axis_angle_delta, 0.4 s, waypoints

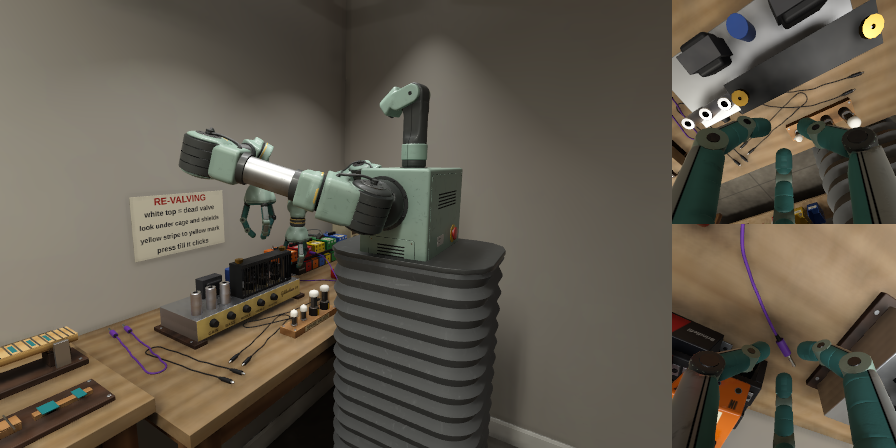R 556 -165 88, 6 -1 -100, 4 100 0, 32, tips 0 -25 147, 21 12 147, -21 12 147. L 454 123 265, 0 0 -100, 4 -100 0, 31, tips 0 24 147, 20 -12 146, -20 -12 146. Base. Camera -317 886 482, 54 -82 -17, -84 -55 1

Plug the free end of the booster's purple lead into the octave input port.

right position: 0.5 0.2 -0.8; rotation: 0.03 -0.14 0.99 12.5; gripper: 3.2; thumb: 0.0 0.0 0.0; index: 0.0 0.1 0.0; middle: 0.0 0.0 0.0
left position: 0.0 0.0 0.0; gripper: 3.2; thumb: 0.0 0.0 0.0; index: 0.0 0.0 0.0; middle: 0.0 0.0 0.0
base: 0.0 0.0 0.0
